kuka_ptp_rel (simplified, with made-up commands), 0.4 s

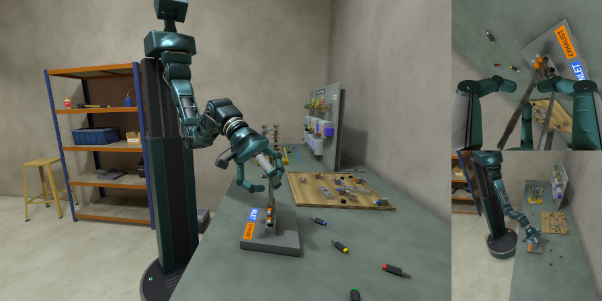R joints 9 35 84 8 -61 -154, 696 -20 145, 38 35 -85, -87 44 -21, 39, tips 0 -27 137, 24 14 136, -24 14 137. Torso joints 713. Base. Camera 1047 -380 342, -82 53 -20, 55 84 -3

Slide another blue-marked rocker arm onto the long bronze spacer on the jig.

PTP_REL {A1 -6.68, A2 16.71, A3 -13.24, A4 -16.80, A5 -19.55, A6 -4.08}
GRIP(37.7)
